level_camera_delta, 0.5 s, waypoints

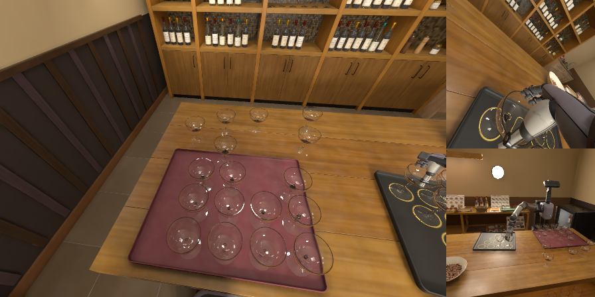R 646 468 329, 0 100 -1, 63 1 78, 81, tips 8 -11 103, 19 90 103, 3 91 102, -11 88 101. Base. Camera 1498, 0 72 69, 100 0 0

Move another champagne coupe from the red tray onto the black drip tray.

R501457501t505492496i500509495m500507498r501510496 B500500500
